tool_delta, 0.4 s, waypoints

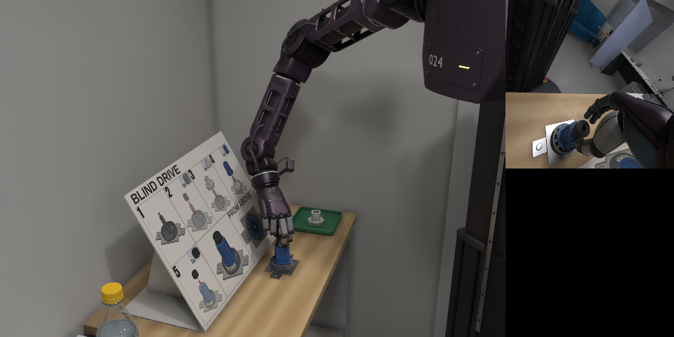R 47 596 1121, 0 100 0, 34 0 -94, 33, tips 13 17 104, 20 62 105, 5 62 105, -8 34 55, -18 33 50. Base. Camera 674, -1 36 93, 100 2 0

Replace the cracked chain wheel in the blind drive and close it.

R501501500500500584499t499500500i500500500m500500500r500500500l501500499 B500500500
